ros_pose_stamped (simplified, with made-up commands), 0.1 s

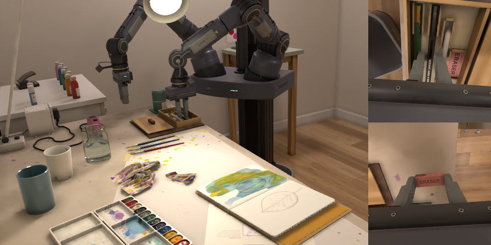R 557 -264 73, 0 0 -100, -48 -88 0, 48. L 522 16 24, 0 1 -100, 87 -49 -1, 17. Base. Camera 1643 876 482, -75 -57 -33, -58 81 -8
right_pose: {position: {x: 0.5568, y: -0.2642, z: 0.0729}, orientation: {x: -0.968, y: 0.250, z: -0.001, w: 0.002}}
right_gripper: {position: 0.0481}
left_pose: {position: {x: 0.5224, y: 0.0164, z: 0.0239}, orientation: {x: -0.862, y: -0.507, z: 0.000, w: 0.003}}
left_gripper: {position: 0.0167}
base: {forward: 0.0000, left: 0.0000, turn_left: 0.000}

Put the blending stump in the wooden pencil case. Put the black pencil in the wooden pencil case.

right_gripper: {position: 0.0437}
left_pose: {position: {x: 0.5224, y: 0.0161, z: 0.0244}, orientation: {x: -0.862, y: -0.507, z: 0.001, w: 0.002}}
left_gripper: {position: 0.0217}
base: {forward: 0.0000, left: -0.0001, turn_left: 0.000}
